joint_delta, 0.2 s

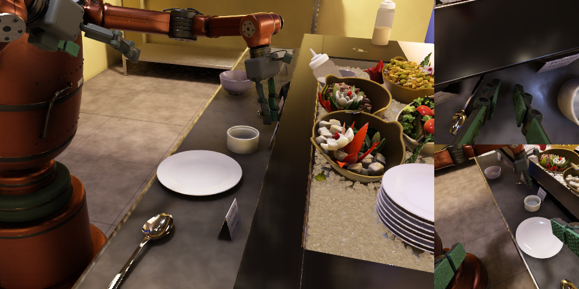R joints 42 76 11 94 -56 95 -46, 525 -307 326, 21 77 -60, 97 -21 8, 138. L joints 84 40 -48 56 -108 84 -1, 814 134 45, 26 -15 -96, -49 -87 0, 25. Torso joints 234. Camera 923 -1033 555, -20 86 -47, 97 24 3

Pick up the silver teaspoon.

L497508500509501500485497
